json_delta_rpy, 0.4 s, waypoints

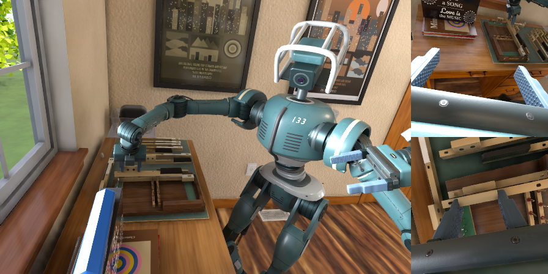R 546 -349 113, -19 -37 -91, -88 47 -1, 51. L 299 291 357, 59 -70 -41, -74 -67 9, 110. Base. Camera 919 441 631, -64 -67 -39, -75 65 11

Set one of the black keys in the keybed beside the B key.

{"right": {"position": {"x": -0.4, "y": -0.2, "z": -20.5}, "rotation": {"roll": 0.3, "pitch": -0.2, "yaw": 0.0}, "grip": 0.36}, "left": {"position": {"x": 0.3, "y": 0.3, "z": 0.2}}, "base": {"forward": -0.1, "left": -0.1, "turn_left": 0.0}}
